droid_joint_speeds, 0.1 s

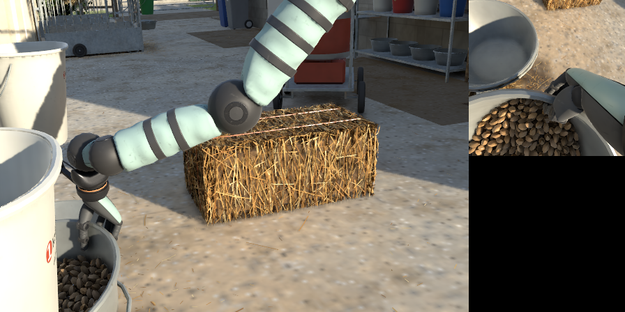R joints -17 31 49 45 -71 86, 568 69 504, 35 38 -86, -25 -84 -48, 4, tips 12 46 120, 22 61 127, 5 69 130, -13 69 122, -31 59 111. Torso joints 77. Base. Camera 1 903 1037, 24 -91 -34, -97 -24 -4

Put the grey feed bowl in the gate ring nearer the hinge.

[0.05, 0.00, -0.23, -0.38, 0.20, 0.35, 1.00, 0.000, 0.000, 0.000, 0.000, 0.000, 0.000, 0.000, 0.000, 0.000, 0.000, 0.000, 0.000, 0.000, 0.000, 0.000, 0.001, 0.000, 0.000, 0.00]
